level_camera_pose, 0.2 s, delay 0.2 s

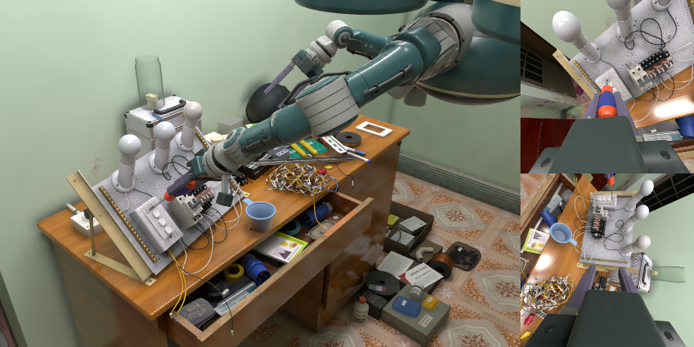R 41 478 1197, -71 69 -15, -69 -63 35, 42. L -179 576 897, -64 67 37, 73 37 58, 25. Camera 909, 0 51 86, 100 0 0
R510619549429569485431437535042 L455644474436567537573537558025

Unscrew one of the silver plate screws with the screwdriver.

L455645475436567537573537558000
